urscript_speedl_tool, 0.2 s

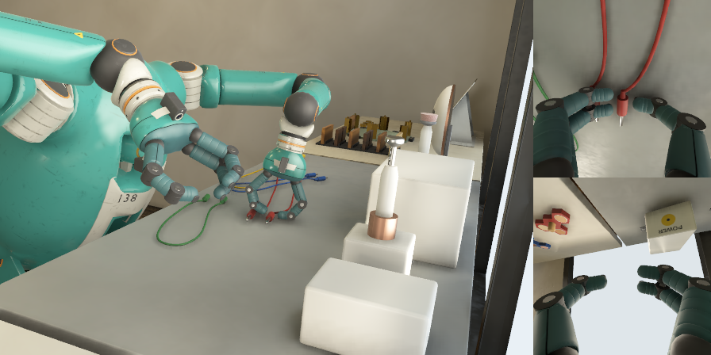R -50 187 609, 63 57 -53, 65 -1 76, 37, tips 0 -28 129, 12 27 130, -12 27 130. L 37 364 1074, -19 98 -11, 97 17 -19, 24, tips 0 22 129, 12 -19 130, -12 -19 130. Base. Camera 1189, 2 25 97, 100 -8 0

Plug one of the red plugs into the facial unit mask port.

speedl(in_tool([0.000, 0.000, 0.000, 0.00, 0.00, 0.00]), a=5) # right
rq_move(181) # right
set_thumb([0.000, 0.000, 0.000]) # right
set_index([0.000, 0.000, 0.000]) # right
set_middle([0.000, 0.000, 0.000]) # right
speedl(in_tool([0.004, 0.003, 0.025, 0.00, 0.00, 0.00]), a=5) # left
rq_move(223) # left
set_thumb([0.000, -0.014, 0.001]) # left
set_index([0.000, 0.014, 0.000]) # left
set_middle([0.000, 0.014, 0.000]) # left
set_base([0.000, 0.000, 0.00])
